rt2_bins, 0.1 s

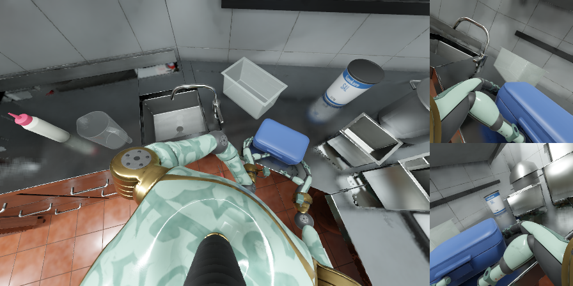R 388 -172 889, 56 77 -31, 81 -58 0, 81, tips 13 -11 103, 18 88 104, 4 90 105. L 400 -21 888, 88 -36 -31, -36 -93 6, 81, tips 13 10 103, 18 -88 105, 4 -90 105. Camera 105 25 1473, 33 20 -92, 52 -86 0

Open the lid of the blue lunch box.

0 128 127 128 128 128 128 0 128 128 128 128 128 128 128 128 128 130 130 128 128 128 120 0 128 128 128 128 128 128 128 128 128
